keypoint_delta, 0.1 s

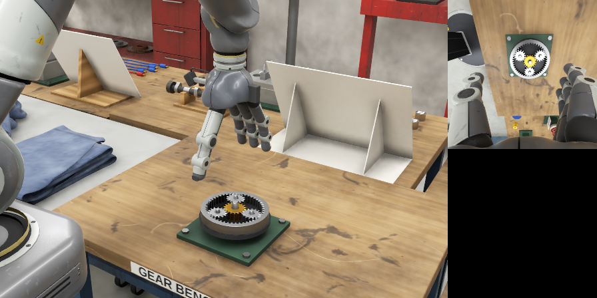R 14 448 959, 0 100 1, 60 -1 80, 152, tips 0 -92 176, 30 90 178, 0 91 178, -30 90 178. Base. Camera 1500, 0 42 91, 100 -1 0

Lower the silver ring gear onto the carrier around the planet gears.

R499495498502499503497501495t500500500i500499500m500500500r500500500 B500500500
